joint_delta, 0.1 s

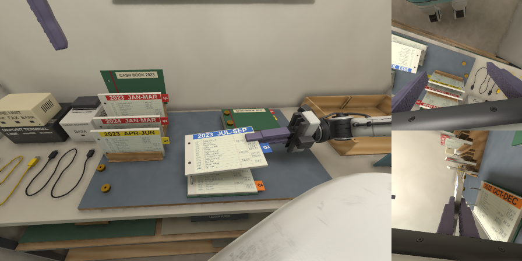R joints 50 109 -91 108 12 64 -45, 334 -337 158, 46 87 -16, -2 -16 -99, 9. L joints 157 10 -121 71 -25 104 -130, 367 63 457, 0 0 -100, 0 100 0, 128. Torso joints 379. Base. Head -30 43. Camera 141 -41 493, 63 -36 -69, -50 -87 0

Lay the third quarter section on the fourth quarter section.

R484471466479513506476491 L501501500501500499500500 E501500
